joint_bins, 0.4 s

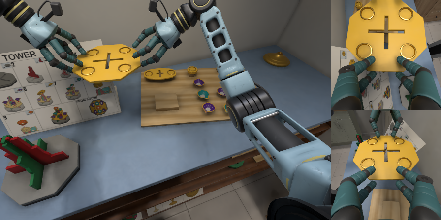R joints 63 14 -17 71 79 -98 43, 594 -68 1082, 9 81 -58, 99 -12 0, 43, tips 19 -30 131, 19 30 131, -19 30 131, -19 -30 131. L joints 91 12 -45 33 81 -108 17, 618 127 1077, -5 -50 -87, -99 11 0, 44, tips 19 30 131, 19 -30 131, -19 -30 131, -19 31 131. Torso joints 650. Base. Head -15 49. Camera 131 -20 1346, 63 -17 -76, -27 -96 0

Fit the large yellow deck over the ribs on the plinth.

128 128 128 128 128 128 128 100 128 128 128 128 128 128 128 127 128 128 128 128 128 128 128 127 128 128 127 100 128 128 128 128 128 128 128 128 128 128 128 128 128 128 136 129 128 128
